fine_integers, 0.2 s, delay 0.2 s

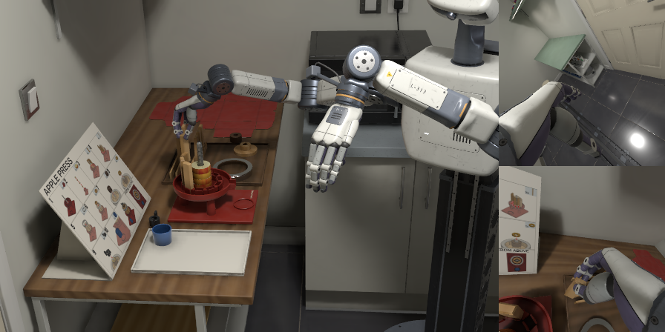R 261 -789 185, 26 -3 -97, 0 -100 3, 6, tips 15 37 124, 24 58 125, 5 58 125, -10 43 56, -22 42 51. L 621 -71 417, 0 0 -100, -100 0 0, 96, tips 15 12 123, 21 -106 124, 4 -106 125, -13 -107 122, -28 -104 102. Base. Camera 1675 530 1059, -71 -54 -46, -59 81 -4
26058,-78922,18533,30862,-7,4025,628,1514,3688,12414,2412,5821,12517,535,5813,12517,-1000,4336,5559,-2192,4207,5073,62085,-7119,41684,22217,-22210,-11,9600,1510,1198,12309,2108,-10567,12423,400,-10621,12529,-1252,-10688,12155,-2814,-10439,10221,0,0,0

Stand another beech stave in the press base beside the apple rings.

30295,-72860,21534,30073,-4817,3880,0,1814,6217,11293,2158,4543,12032,508,4624,11933,-1012,4361,5545,-2122,4126,5142,62097,-7118,41676,22214,-22208,-3,9600,1510,1198,12309,2108,-10567,12423,399,-10622,12529,-1252,-10688,12155,-2814,-10439,10221,-4,-1,0
